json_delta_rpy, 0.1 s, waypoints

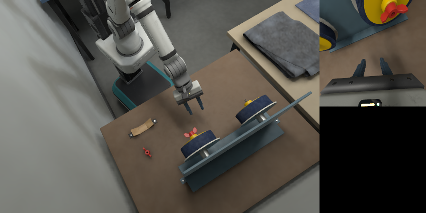R 628 -69 926, 56 -6 -82, -43 -88 -23, 42. Camera 804 -323 1729, -34 18 -92, 69 71 -12

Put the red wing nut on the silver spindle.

{"arm": {"position": {"x": -13.6, "y": -42.6, "z": 0.0}, "rotation": {"roll": -2.2, "pitch": 6.0, "yaw": 2.9}}}
